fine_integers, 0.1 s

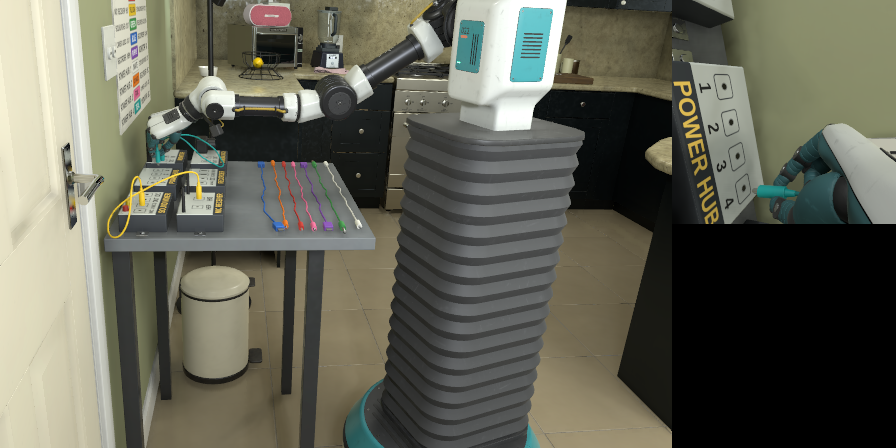R 679 -471 940, 13 -57 -81, 98 19 3, 0, tips 13 38 124, 17 58 125, 7 45 62, -10 43 56, -22 42 51. Base. Camera 954 1134 1338, -42 -84 -34, -90 43 6
67882,-47123,93981,16698,19965,-5033,0,1285,3789,12366,1699,5812,12515,653,4535,6229,-1005,4316,5610,-2193,4171,5054,0,0,0

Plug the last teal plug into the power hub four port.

67843,-47097,93747,16816,19877,-4952,0,1852,6278,11274,2070,3385,11346,652,4451,6293,-1016,4338,5604,-2122,4088,5121,0,2,-1
